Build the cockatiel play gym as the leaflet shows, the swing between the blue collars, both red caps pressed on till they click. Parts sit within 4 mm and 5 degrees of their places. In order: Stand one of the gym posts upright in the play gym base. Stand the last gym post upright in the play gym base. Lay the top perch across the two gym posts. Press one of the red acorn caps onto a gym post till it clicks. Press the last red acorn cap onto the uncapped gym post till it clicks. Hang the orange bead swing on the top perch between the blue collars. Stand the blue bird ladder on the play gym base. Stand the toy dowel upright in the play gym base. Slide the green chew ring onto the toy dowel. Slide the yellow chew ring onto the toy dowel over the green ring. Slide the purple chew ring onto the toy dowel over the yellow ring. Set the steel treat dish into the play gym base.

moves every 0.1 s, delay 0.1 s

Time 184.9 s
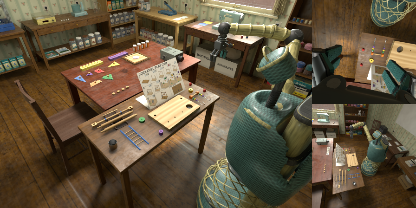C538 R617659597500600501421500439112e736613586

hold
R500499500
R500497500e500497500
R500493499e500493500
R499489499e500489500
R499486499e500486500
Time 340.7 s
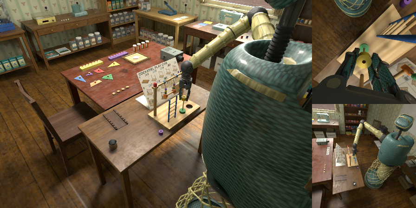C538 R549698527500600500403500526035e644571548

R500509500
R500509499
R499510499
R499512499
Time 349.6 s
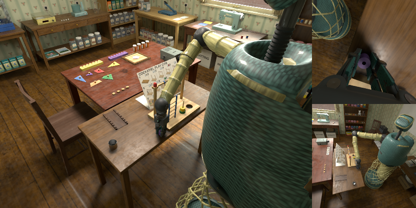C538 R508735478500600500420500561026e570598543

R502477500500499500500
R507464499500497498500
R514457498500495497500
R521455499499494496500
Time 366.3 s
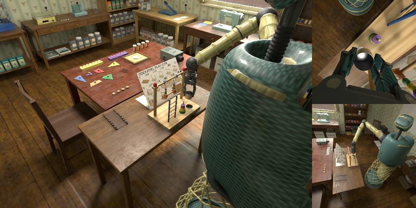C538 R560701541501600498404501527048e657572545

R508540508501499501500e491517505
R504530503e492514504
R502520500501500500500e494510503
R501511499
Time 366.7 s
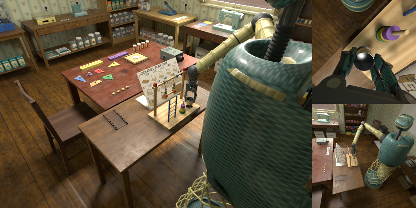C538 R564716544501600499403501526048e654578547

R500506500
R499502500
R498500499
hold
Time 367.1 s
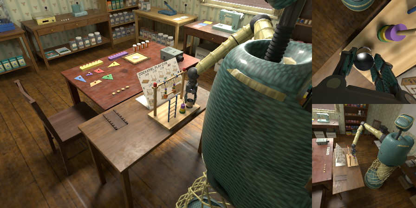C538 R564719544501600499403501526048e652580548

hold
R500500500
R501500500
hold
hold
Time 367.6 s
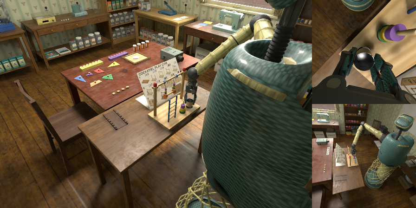C538 R564719544501600499403501526048e652580548

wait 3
R500503499501500501500
R500507499
R500508499
R499508499
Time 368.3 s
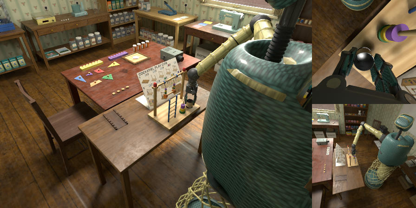C538 R564721544500600500404500526048e652581548

R499508499
R500509499
R500510499
R500513499
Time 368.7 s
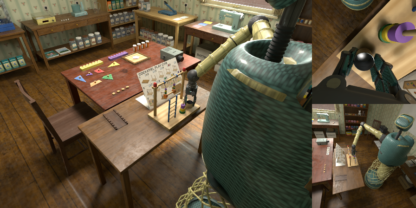C538 R564723544500600500403500526048e650582549

R498513498
R498511496
hold
hold
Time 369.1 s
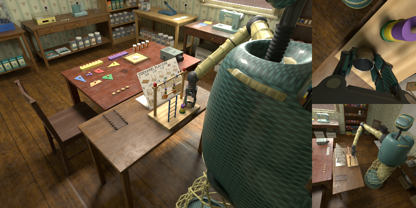C538 R564726545501600501404500526049e648583549

hold
R499502496504500500500
R499496496509500498500
R498492495512500497500
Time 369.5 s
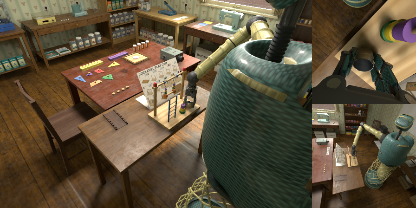C538 R564726545500600504404499526048e647583549

R498491495513499497500
R500492497511494498500
R500494498507489499500e502497500
R501495499504486500500
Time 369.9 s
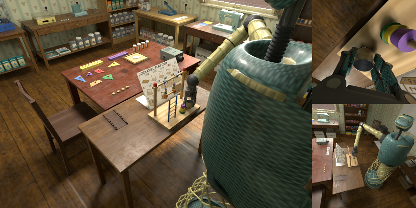C538 R564723543504598522403499523048e643581550

R501496499504485500500
R500497499505484500500
R500498498505484500500
R500499498505485500500
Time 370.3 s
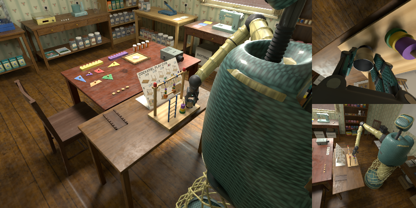C538 R564721543498596528400498500048e645580549

R500499499504486500500
R501499499504488500500e507500499
R501498499503490500500
hold
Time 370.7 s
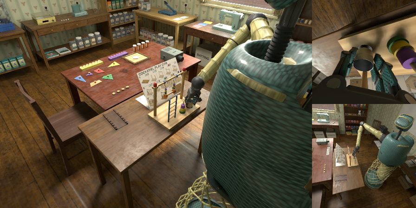C538 R564721543492594533402499479048e647579549

hold
R500500499500500500500
hold
hold
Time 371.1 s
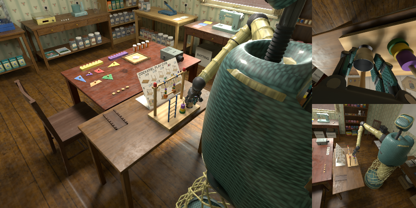C538 R564721543490594534403499474048e648579549

hold
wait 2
R499502500501500500500
R499505499502500500500
R499505499502500500500
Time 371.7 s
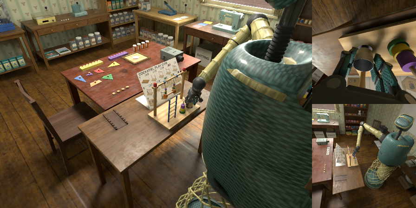C538 R564722542490593535403499475048e647579549

R500504500
R500503500
R500502499
hold
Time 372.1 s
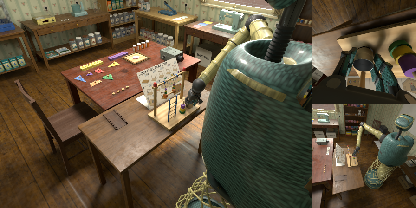C538 R564724542490593536403499475048e646581549

hold
hold
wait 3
R499501500
R499502500501500501500
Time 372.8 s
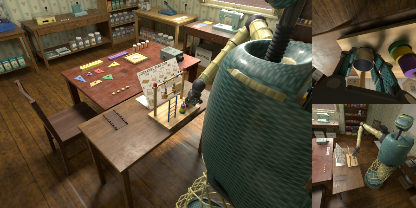C538 R564724542490593536403499475048e646581549

R500503499
R500503499
R500504500
R500504500
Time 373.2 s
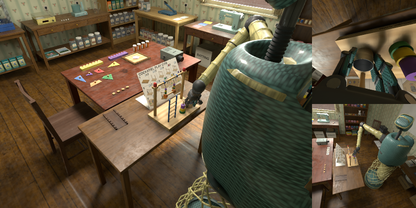C538 R564725542489592537403499475048e646582550

R500503499
hold
hold
hold
R500500499500500500510
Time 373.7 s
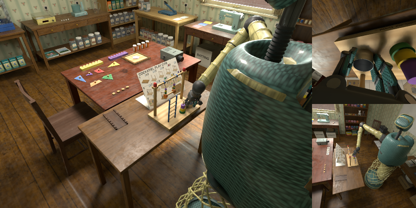C538 R564726542489592537403499475048e645583550

R500500499500500500505
hold
hold
R499499500500500500510
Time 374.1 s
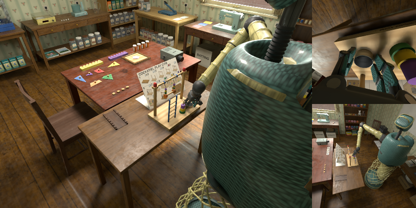C538 R564726542489592537403499475053e645583550

hold
hold
hold
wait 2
R501489497e507495498
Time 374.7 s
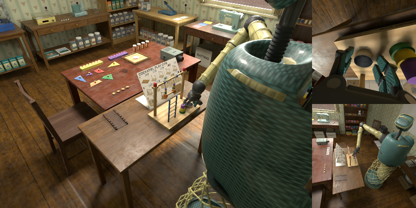C538 R564726542489592537403499475064e645583550

R502476495e514489495
R503463494500500499500e522481493
R504455494499500499524
R505450496499500499500
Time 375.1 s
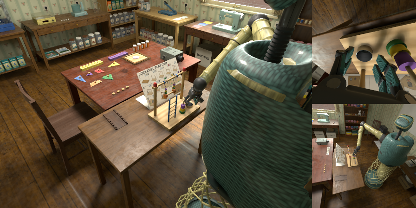C538 R565717541489592536403499474064e651579548

R508450498499500499520
R509450499e537477483
R509450500500500499500e538485481
R508452499e536489481
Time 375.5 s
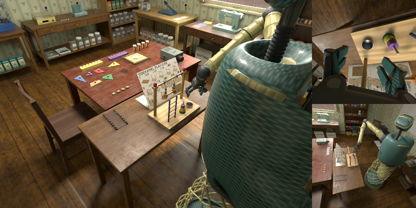C538 R568696540489593535403499474090e666568541

R507455499e535494482
R505464499501501500500e526498486
R504475499
R502488500
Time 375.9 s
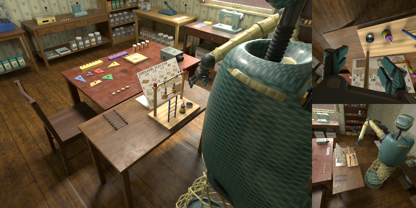C538 R571677539489593535403499474090e681565534

R500496500501500500500
hold
hold
hold
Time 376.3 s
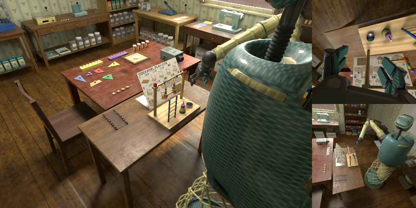C538 R572674539489592536403499474090e684566532

hold
hold
hold
hold
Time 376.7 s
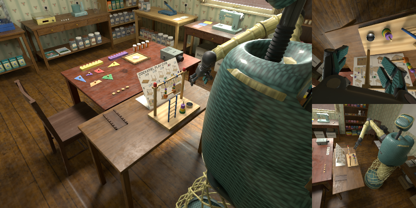C538 R572674539489592537403499474090e684565532

hold
hold
hold
hold
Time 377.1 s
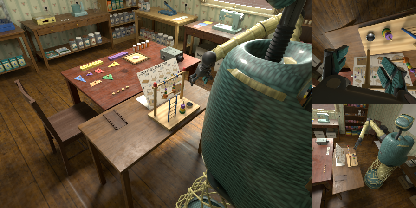C538 R572674539489592537403499474090e684565532

done
